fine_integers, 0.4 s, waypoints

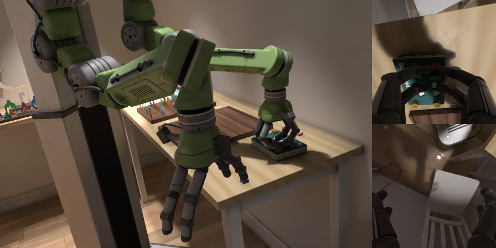R 415 -368 120, 0 0 -100, 29 96 0, 126, tips 19 -94 133, 18 94 134, -18 95 134, -18 -94 134. L 478 97 18, -5 9 -99, -84 -54 0, 11, tips 18 14 131, 18 -14 131, -18 -13 131, -18 12 131. Base. Camera 593 -839 454, -36 87 -34, 93 33 -16
41506,-36787,11982,-4593,-31033,-24,12610,1866,-9365,13318,1842,9397,13402,-1842,9462,13378,-1842,-9379,13364,47829,9659,1793,-27121,14757,1338,1139,1803,1389,13112,1842,-1351,13074,-1842,-1306,13081,-1842,1223,13122,0,0,0

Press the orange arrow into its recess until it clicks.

41535,-36805,11960,-4591,-31032,-26,12610,1866,-9357,13324,1842,9364,13364,-1842,9367,13374,-1842,-9409,13345,47724,9671,961,-27121,14755,1343,0,1802,803,13117,1842,-562,13077,-1842,-517,13083,-1842,437,13127,-1,-4,-1
